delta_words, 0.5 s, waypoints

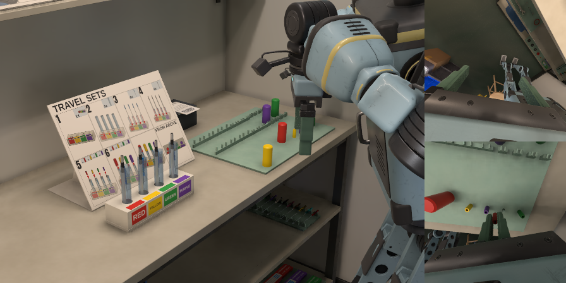R 325 739 1939, 0 100 0, 28 0 96, 11. L 169 426 1016, 0 100 0, 6 0 100, 110. Base. Camera 807, 0 40 92, 100 -1 0

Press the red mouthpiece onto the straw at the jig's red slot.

R left 112 up 69 near 133 tipaway 0 close 11 L right 0
